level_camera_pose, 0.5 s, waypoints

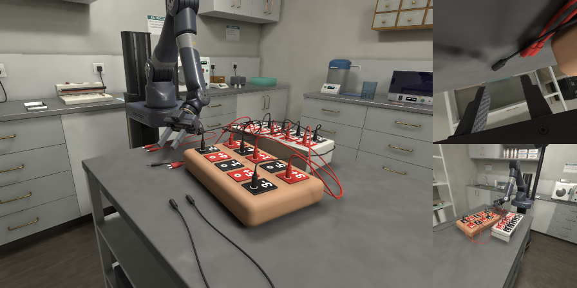R -149 265 726, -39 53 -75, 88 -3 -47, 42. Base. Camera 1170, 1 34 94, 100 -2 0
R463566432461553425588497453042 B500500500

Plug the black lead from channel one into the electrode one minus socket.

R457571423461552424589499454042
